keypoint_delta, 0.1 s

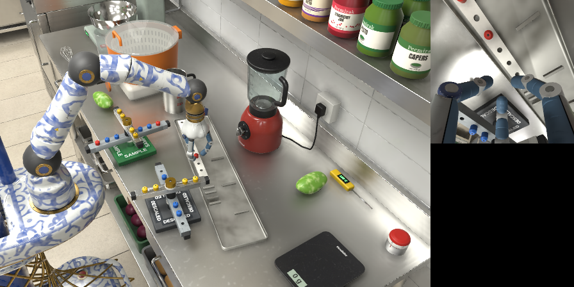R -47 1004 1113, 0 100 -2, 66 -2 -75, 31, tips 0 -24 147, 20 12 147, -21 11 147. Base. Camera 1107, 1 65 76, 100 -2 0

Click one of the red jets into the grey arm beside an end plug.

R499531541499500508499501496t500500500i500500500m500500500 B500500500
